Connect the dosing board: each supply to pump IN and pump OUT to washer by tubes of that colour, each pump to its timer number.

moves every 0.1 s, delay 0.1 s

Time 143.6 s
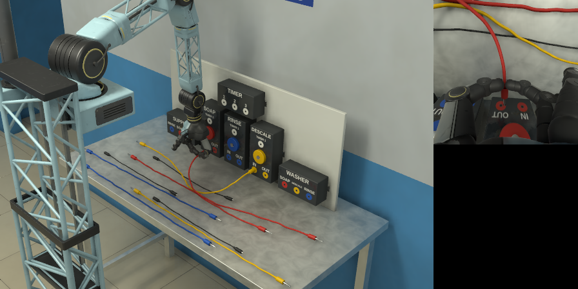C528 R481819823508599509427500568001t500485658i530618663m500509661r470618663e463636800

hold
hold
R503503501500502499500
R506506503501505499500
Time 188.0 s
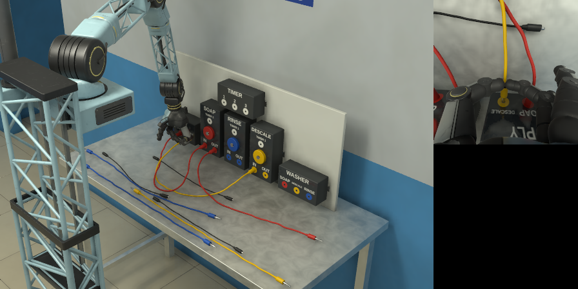C528 R459821856509599509428500570000t500486659i530605671m500509662r470605671e436643815

R501498501m500482489
R504498503504498497500t500512492i500502499m500482488r500502499
R506497505507497493500m500481488
R508497508510496491500t500513492m500480487
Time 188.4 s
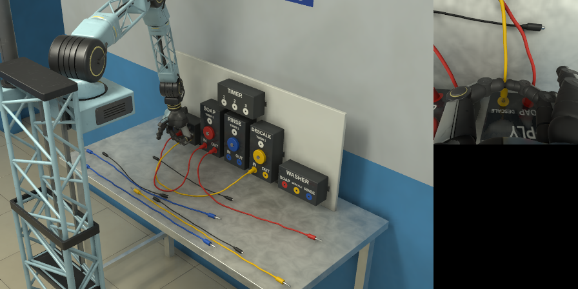C528 R460821856511599512427500568000t500486659i530608669m500509662r470609669e433643816

R509497510510496491500
R509498509508497493500t500514490i500499501m500479485r500499500
R511496512505498495500
R513497514503498497500t500515490m500477484r500498501
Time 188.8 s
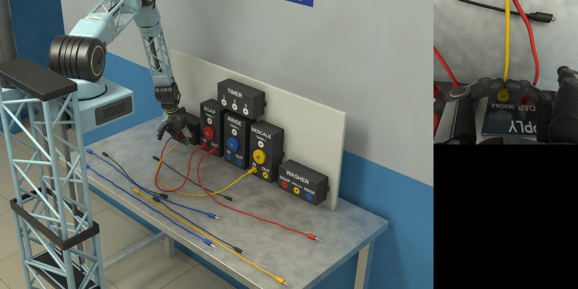C528 R461821857519595523424500566000t500486660i530609669m500509662r470609669e425644819

R513498514
R510497511t500516489i500500499m500476483r500498501
hold
Rt500517489i500499500m500475482r500498501
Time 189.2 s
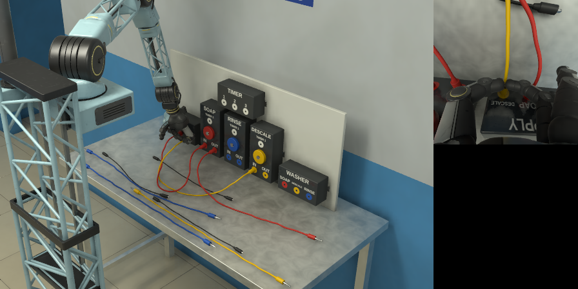C528 R463821859521595524424500565000t500486659i530607670m500509662r470606670e425645819

Rt500517488i500497502m500474481
hold
Rt500518488i500496502m500473480r500498501
R509496510i500498501
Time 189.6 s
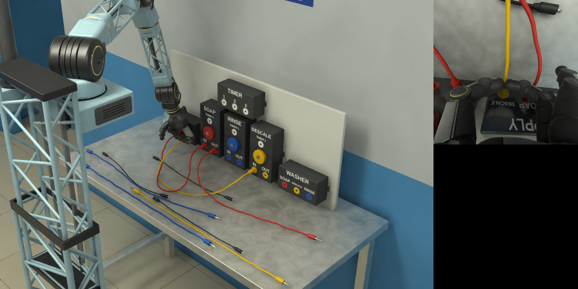C528 R463821859521595524424500565000t500486659i530605671m500509662r470605671e425645819

R506496506t500512491i500504497m500481486r500504498
R502497503t500501495i500514491m500497494r500512492e500496499
R501498502t500493498i500519487m500510498r500516489e499499500
R501499501t500492498i500516488m500512499r500514490e500500500
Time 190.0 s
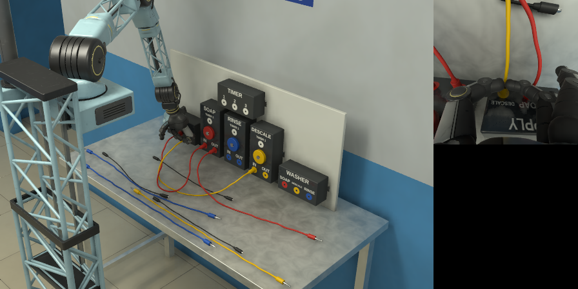C528 R462821859521595525424500565001t500485659i530613666m500509660r470612667e424645819

R501500500t500491500m500512501r500509493e500500500
R501501499t500492501m500505501r500505496e500501500
R497495496t500497501i500501499e496494500
R493487492t500500501e494486499
